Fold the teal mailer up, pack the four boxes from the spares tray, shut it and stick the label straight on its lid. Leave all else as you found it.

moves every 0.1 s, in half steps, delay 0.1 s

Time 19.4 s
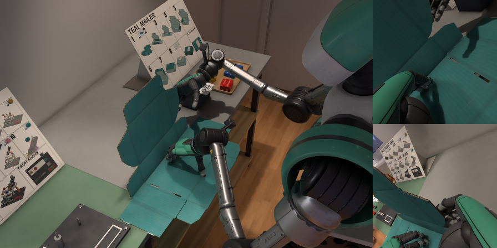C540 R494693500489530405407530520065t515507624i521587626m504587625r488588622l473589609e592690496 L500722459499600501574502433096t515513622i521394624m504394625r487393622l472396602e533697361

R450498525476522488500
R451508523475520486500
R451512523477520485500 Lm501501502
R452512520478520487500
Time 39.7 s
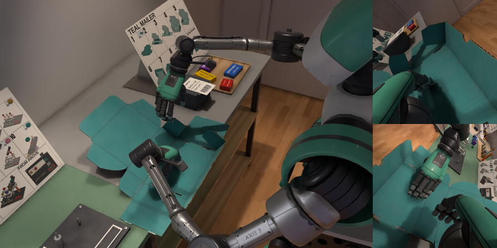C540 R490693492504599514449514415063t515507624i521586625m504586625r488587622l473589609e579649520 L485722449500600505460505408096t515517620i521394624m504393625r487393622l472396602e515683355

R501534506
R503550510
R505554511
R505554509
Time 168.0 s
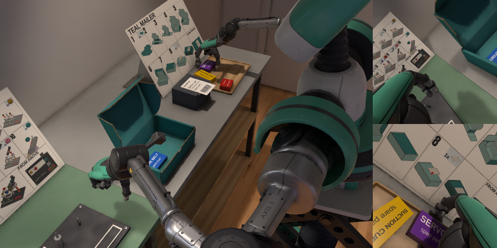C540 R520718608500600500411500545072t515503624i524590625m506590626r490540566l479539560e608645552 L454689407500600500575500434056t515488625i523417625m506418625r491460565l478461559e518632320

hold
Rt500501500
R500500500t500507500i500494500m500494500
Rt500512500i500488500m500489500
Rt500512500i500488500m500488500
Rt500511500i500488500m500488500
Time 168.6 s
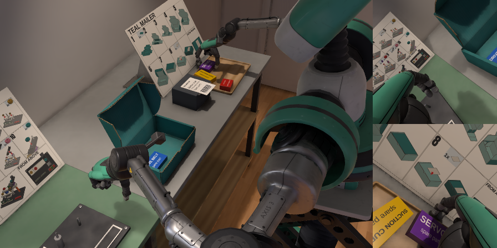C540 R520718609500600500411500545061t515509624i524585625m506585626r490540566l479539560e608645552 L454689407500600500575500434056t515488625i523417625m506418625r491460565l478461559e518632320

Rt500510500i500488500m500487499
Rt499501500i500498500m501494499
Rt500503500i500499500m500498499
Rt501513498i499496499m500496498r500501498l500500498
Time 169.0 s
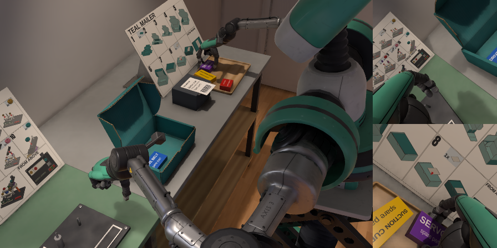C540 R520718609500600500411500545044t515515625i524575626m506574626r490540566l479539560e608645552 L454689407500600500575500434056t515488625i523417625m506418625r491460565l478461559e518632320

Rt502522496i499491498m500492497r500500497l501500497
Rt502522495i499490498m500491497
R500484500t502523495i499488498m500488497r500500497l501501497
R500460500r500500497
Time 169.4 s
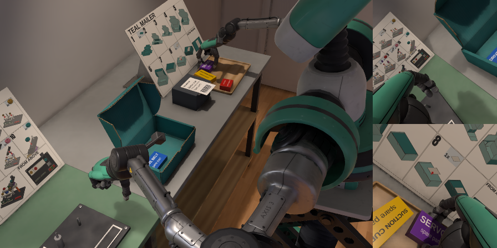C540 R520718608500600500411500545043t516517624i524575625m506575625r490540563l479539557e608645552 L454689407500600500575500434056t515488625i523417625m506418625r491460565l478461559e518632320

R499432485l500500497
R493414461r500500497l500500498
R492404444
R492400439r500501497l500501498
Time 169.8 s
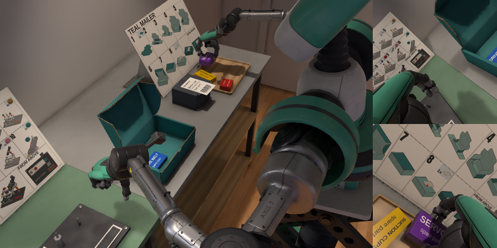C540 R519704604500600501411500545042t516517624i524575626m507574625r490540560l479539554e613641553 L454689407500600500575500434056t515488625i523417625m506418625r491460565l478461559e518632320

R491422426
R488458405
R486486388r500501498l500501499
R486494384
